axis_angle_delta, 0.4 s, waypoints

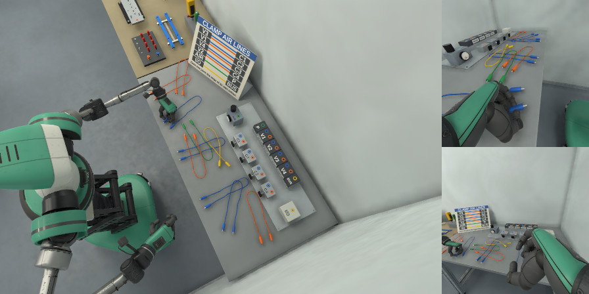R 410 -261 321, 8 71 -70, 98 9 20, 15, tips 17 26 106, 17 68 107, 6 44 75, -10 40 66, -21 39 59. L 483 312 -3, -34 -37 -86, -73 69 -1, 0, tips 19 -35 106, 19 -56 107, 7 -44 65, -10 -41 58, -22 -40 52. Base. Camera 577 -460 1425, 10 35 -93, 96 -27 0

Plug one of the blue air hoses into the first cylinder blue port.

right position: 0.0 0.0 0.0; gripper: 1.5; thumb: 0.0 0.0 0.0; index: 0.0 0.0 0.0; middle: 0.0 0.0 0.0; ring: 0.0 0.0 0.0; little: 0.0 0.0 0.0
left position: 0.0 0.0 0.3; rotation: -0.24 0.97 0.03 0.1; thumb: 0.2 -2.0 -1.4; index: 0.4 1.9 -1.3; middle: 0.0 -0.1 -0.2; ring: 0.0 -0.1 -0.1; little: 0.0 0.0 0.0
base: 0.0 0.0 0.0
